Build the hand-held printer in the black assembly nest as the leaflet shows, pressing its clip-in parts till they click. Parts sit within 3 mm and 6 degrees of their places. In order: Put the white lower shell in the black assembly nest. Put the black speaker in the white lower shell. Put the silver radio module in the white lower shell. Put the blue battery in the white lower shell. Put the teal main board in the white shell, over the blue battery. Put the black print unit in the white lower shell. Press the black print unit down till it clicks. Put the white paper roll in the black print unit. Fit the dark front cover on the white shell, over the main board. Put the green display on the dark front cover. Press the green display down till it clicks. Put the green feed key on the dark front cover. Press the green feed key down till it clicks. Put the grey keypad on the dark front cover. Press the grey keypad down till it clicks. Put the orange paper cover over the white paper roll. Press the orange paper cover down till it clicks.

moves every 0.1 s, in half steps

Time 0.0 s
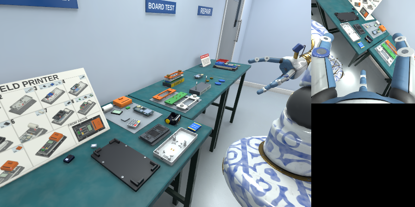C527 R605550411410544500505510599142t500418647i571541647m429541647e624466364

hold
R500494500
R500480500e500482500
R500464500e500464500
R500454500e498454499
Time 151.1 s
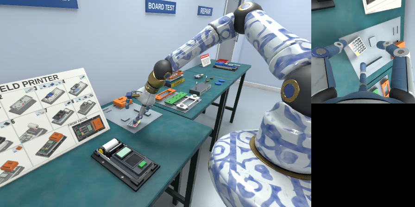C527 R480597421454587519493475597075t500449647i537522647m463521647e577498412

hold
Rt500500499i501501500m498501500
Rt500503500i501501500
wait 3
Rm499501500
R498506501
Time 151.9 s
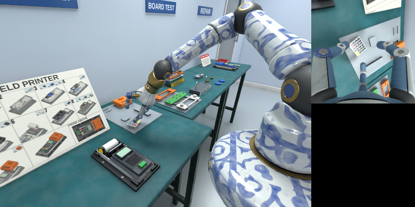C527 R480597421454587519493475597074t500455647i539523647m461522647e578498412

R493514504
R486524507
R481532507
R484530506502502501500
R488524505
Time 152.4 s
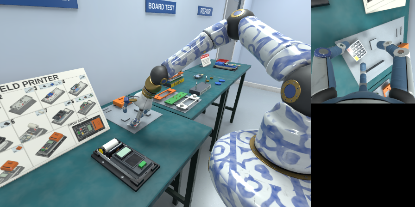C527 R477603422454587519493475597075t500455647i539523647m461523647e573503413

R490520506
R491518504
R493514504e495518505
R496508501
R498502501
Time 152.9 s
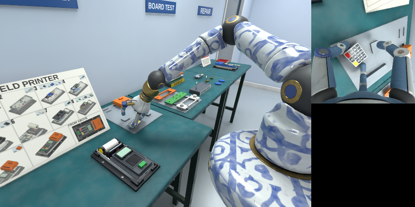C527 R475608423454587520493475596075t500455647i539523647m461523647e571507415

hold
hold
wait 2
Rt500506500i495497500m505497500
Rt500511500i491494500m510494500
Rt500503499i496497499m504498499
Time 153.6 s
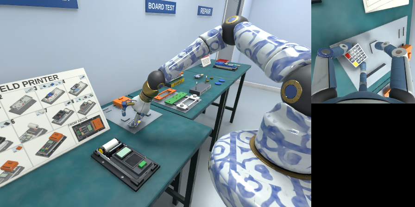C527 R474608424454586520493474596062t500462647i534519647m466520647e571507414

Rt500505499i493496499m507496499
Ri495497499
Rt500506499i495497499m505496499
Rt500506499i496498499m504495499
Rm504494499
hold
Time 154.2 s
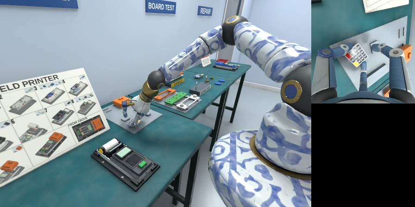C527 R474608424454586520493474596055t500463646i527515645m468520646e571507414

hold
R501492498
R501480496
R501464488
R503454472498502499500
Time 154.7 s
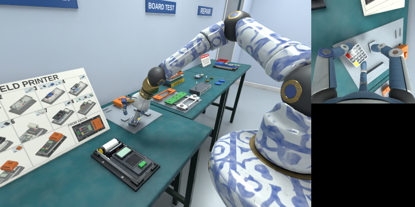C527 R475603422454586520494474596054t500463646i526515645m468520646e571504413

R507460444498508499500e503468488
R511474414498512499500e496478491
R513484392499512498500e484486491
R514488379499514498500e470488490
R516488378498516499500m504493499e458492487
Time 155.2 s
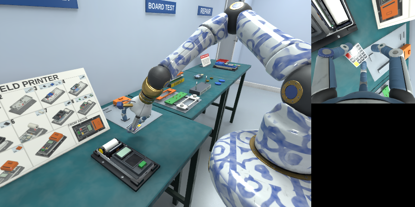C527 R478596396457587524504476597054t500463646i526515645m468520646e569498411

R516488378498516499500e446496484
R515488376498516499500e435498480
R514490379498514499500e424502473
R512502393500512500500e420510472
R511512412500512500500e424518473
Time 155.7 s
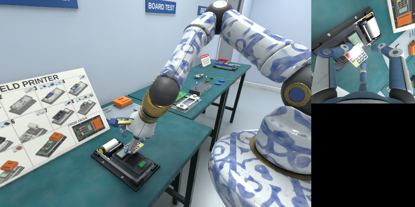C527 R482595366460587529517476596055t500463646i526515645m467520647e551498405

R507512442e446518479
R504508470499504498500
R503504490
hold
hold
hold
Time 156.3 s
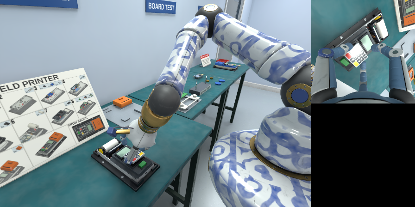C527 R483596360462587530520476595055t500463646i526515645m467520647e543500402

R500500500
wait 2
R498504499502498501500
R496506501502496501500
R496506501
R500506500
R500510500
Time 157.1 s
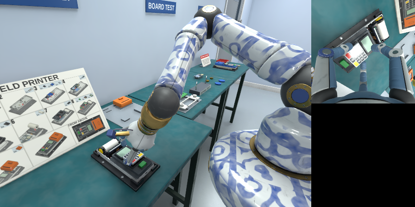C527 R483598360461587530518475595055t500463646i526515645m467520647e542501402

R500512500
R500508500
R500504500
hold
hold
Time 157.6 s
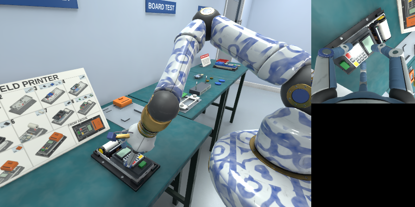C527 R483600360461587530518475595055t500463646i526515645m467520647e542503402

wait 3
Rt500502500m502496499
Rt500501500m501500500
Rt500499500i501501500m499501500
Rt500499500i502501500m498501500
Rt500498500i503502500m498501500
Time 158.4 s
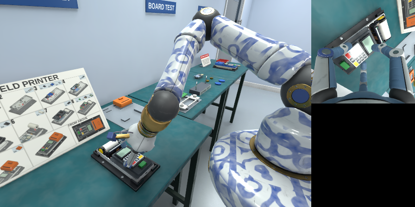C527 R483600360461587530518475595058t500461647i527516645m466521647e542503402

Rt500497500i503502500m497501500
Rt500495500i508505501m495502500
Ri508505501m497501500
Rt500498500i507504501
Rm500499500
